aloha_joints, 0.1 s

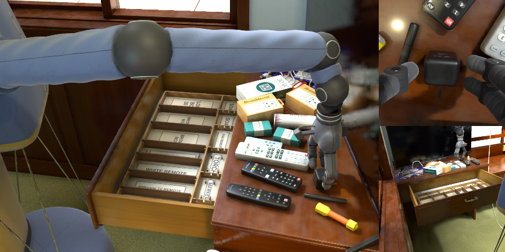R joints 111 31 -132 61 -70 29 32, 976 -449 898, 1 0 -100, 5 100 0, 59, tips 0 -42 177, 15 39 178, -15 40 178. Torso joints 597. Base. Camera 589 -1397 1823, 4 79 -61, 99 -9 -7
[1.933, 0.548, -2.308, 1.069, -1.217, 0.509, 0.555, 0.39, 0.000, -0.042, 0.177, 0.015, 0.039, 0.178, -0.015, 0.040, 0.178, 0.597, 0.000, 0.000, 0.000]

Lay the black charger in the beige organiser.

[1.933, 0.549, -2.308, 1.070, -1.216, 0.508, 0.556, 0.37, 0.000, -0.039, 0.177, 0.015, 0.037, 0.178, -0.015, 0.038, 0.178, 0.597, 0.000, 0.000, 0.000]
